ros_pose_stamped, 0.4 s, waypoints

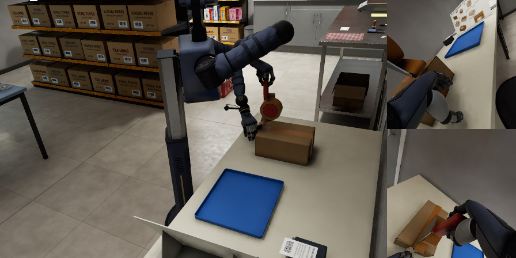R 368 3 1147, 8 -6 -99, 84 -53 10, 16, tips 12 32 124, 23 62 125, 6 63 126, -10 43 56, -22 41 51. L 290 70 802, 3 -26 -97, -13 96 -26, 70, tips 15 -5 124, 21 -90 125, 4 -90 125, -13 -90 122, -27 -92 108. Base. Camera -45 -1505 1786, 2 87 -49, 99 -7 -9
right_pose: {position: {x: 0.3683, y: 0.0034, z: 1.1469}, orientation: {x: 0.874, y: 0.482, z: 0.023, w: 0.046}}
right_gripper: {position: 0.0159}
right_thumb: {thumb_x: 0.0121, thumb_y: 0.0319, thumb_z: 0.1237}
right_index: {index_x: 0.0225, index_y: 0.0621, index_z: 0.1250}
right_middle: {middle_x: 0.0059, middle_y: 0.0634, middle_z: 0.1258}
right_ring: {ring_x: -0.0102, ring_y: 0.0434, ring_z: 0.0556}
right_little: {little_x: -0.0220, little_y: 0.0415, little_z: 0.0509}
left_pose: {position: {x: 0.2903, y: 0.0699, z: 0.8015}, orientation: {x: -0.068, y: 0.989, z: -0.132, w: 0.006}}
left_gripper: {position: 0.0699}
left_thumb: {thumb_x: 0.0151, thumb_y: -0.0047, thumb_z: 0.1241}
left_index: {index_x: 0.0213, index_y: -0.0896, index_z: 0.1250}
left_middle: {middle_x: 0.0038, middle_y: -0.0895, middle_z: 0.1252}
left_ring: {ring_x: -0.0128, ring_y: -0.0901, ring_z: 0.1218}
left_little: {little_x: -0.0275, little_y: -0.0916, little_z: 0.1083}
base: {forward: 0.0000, left: 0.0000, turn_left: 0.000}

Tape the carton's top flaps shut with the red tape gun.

right_pose: {position: {x: 0.4085, y: -0.0266, z: 1.2110}, orientation: {x: 0.875, y: 0.482, z: 0.022, w: 0.040}}
right_gripper: {position: 0.0009}
right_thumb: {thumb_x: 0.0168, thumb_y: 0.0613, thumb_z: 0.1120}
right_index: {index_x: 0.0203, index_y: 0.0447, index_z: 0.1181}
right_middle: {middle_x: 0.0050, middle_y: 0.0450, middle_z: 0.1166}
right_ring: {ring_x: -0.0103, ring_y: 0.0437, ring_z: 0.0553}
right_little: {little_x: -0.0213, little_y: 0.0406, little_z: 0.0516}
left_pose: {position: {x: 0.3034, y: 0.0592, z: 0.8042}, orientation: {x: -0.068, y: 0.989, z: -0.131, w: 0.007}}
left_gripper: {position: 0.0703}
left_thumb: {thumb_x: 0.0157, thumb_y: -0.0053, thumb_z: 0.1248}
left_index: {index_x: 0.0208, index_y: -0.0893, index_z: 0.1248}
left_middle: {middle_x: 0.0042, middle_y: -0.0894, middle_z: 0.1249}
left_ring: {ring_x: -0.0124, ring_y: -0.0892, ring_z: 0.1215}
left_little: {little_x: -0.0275, little_y: -0.0917, little_z: 0.1079}
base: {forward: 0.0001, left: 0.0000, turn_left: 0.000}
